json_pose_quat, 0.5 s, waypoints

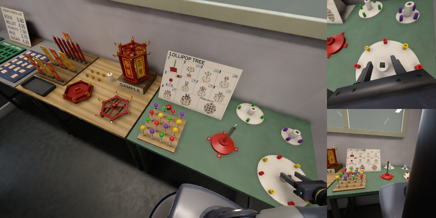R 395 -248 59, 62 33 -71, 47 -88 0, 54. Base. Camera 8 183 757, 55 26 -79, 42 -91 0
{"arm": {"position": [0.395, -0.248, 0.059], "rotation": [0.093, -0.898, -0.222, -0.368], "gripper": 0.054}, "base": [0.000, 0.000, 0.000]}

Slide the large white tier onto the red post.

{"arm": {"position": [0.396, -0.248, 0.032], "rotation": [0.094, -0.898, -0.222, -0.369], "gripper": 0.024}, "base": [0.000, 0.000, 0.001]}
